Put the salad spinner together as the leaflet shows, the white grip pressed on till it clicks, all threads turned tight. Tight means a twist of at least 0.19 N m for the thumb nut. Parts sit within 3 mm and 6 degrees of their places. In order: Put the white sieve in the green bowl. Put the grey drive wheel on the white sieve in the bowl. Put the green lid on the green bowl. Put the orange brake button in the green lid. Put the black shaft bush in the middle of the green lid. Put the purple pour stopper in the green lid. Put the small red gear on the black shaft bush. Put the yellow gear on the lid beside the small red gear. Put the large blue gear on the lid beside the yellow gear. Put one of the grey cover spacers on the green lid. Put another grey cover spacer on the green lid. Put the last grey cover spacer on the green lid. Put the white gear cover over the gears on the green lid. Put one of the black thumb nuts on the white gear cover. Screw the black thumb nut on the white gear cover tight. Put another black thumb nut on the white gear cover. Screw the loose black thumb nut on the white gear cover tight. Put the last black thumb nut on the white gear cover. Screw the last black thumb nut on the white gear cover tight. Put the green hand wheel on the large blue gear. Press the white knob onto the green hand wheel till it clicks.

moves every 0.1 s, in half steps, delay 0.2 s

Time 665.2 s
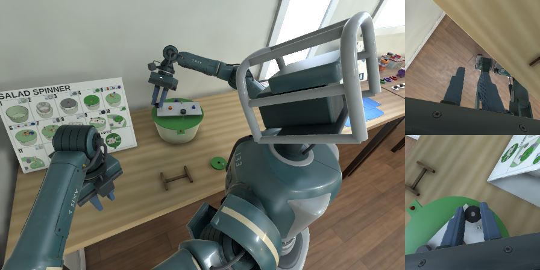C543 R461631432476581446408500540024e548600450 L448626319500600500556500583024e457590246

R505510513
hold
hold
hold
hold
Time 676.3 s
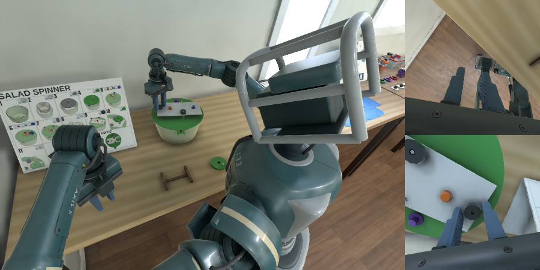C543 R463637438500600500448500415031e538593443 L448626319500600500556500583024e457590246

hold
hold
R500500500500526500500
R500500500500574500500
R500500500500610500500e504490499
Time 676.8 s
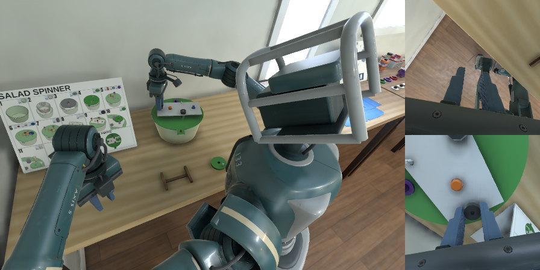C543 R463637438500600500490500400024e538593443 L448626319500600500556500583024e457590246

R500500500500620500500
R500500500500622500500
R500500500500624500500
R500500500500624500500
R500500500502624500500
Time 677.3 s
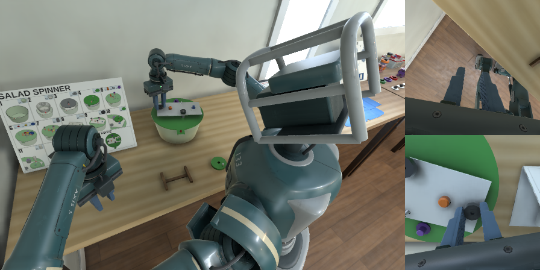C543 R463637438500600500423500436024e538592443 L448626319500600500556500583024e457590246

R500500500502624500500
R500500500502624500500
R500500500500622500500
R500500500500622500500e501488498
R500500500502622500500
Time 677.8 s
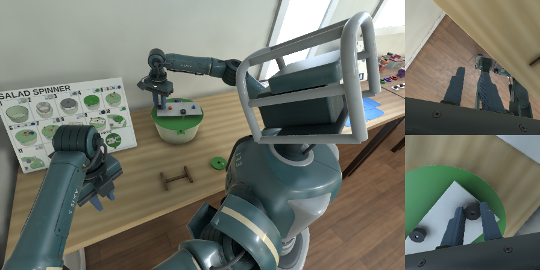C543 R463637438500600500414500550024e538591443 L448626319500600500556500583024e457590246

R500500500502624500500
R500500500502622501500
R500500500502624501500
R500500500502624500500
R500500500502624500500
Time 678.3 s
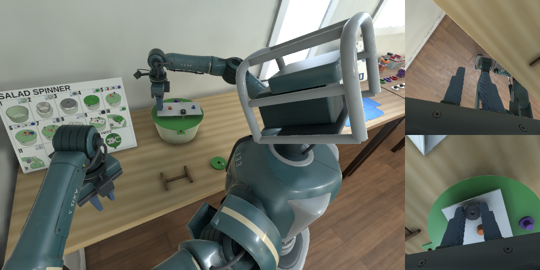C543 R463637438500600500505500600024e539589442 L448626319500600500556500583024e457590246

R500500500502622500500
R500500500502624500500e501486496
R500500500502624500500
R500500500502622500500
R500500500502622500500
